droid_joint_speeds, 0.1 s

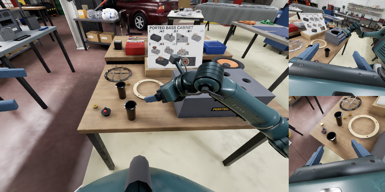R joints 50 39 -46 127 -126 76 24, 460 -60 228, 52 53 -67, 71 -70 -1, 90. L joints 8 41 44 129 -62 91 -26, 327 278 373, 44 -87 -22, -90 -44 -5, 110. Torso joints 380. Base. Head -2 43. Camera 112 -2 533, 74 -3 -68, -4 -100 0

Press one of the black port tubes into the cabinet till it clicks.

[0.02, -0.03, -0.02, 0.00, -0.02, 0.03, 0.02, 0.18, -0.01, -0.02, 0.04, -0.02, 0.02, 0.03, -0.02, 0.00, 0.000, 0.004, 0.083, -0.01, 0.00, 0.00]
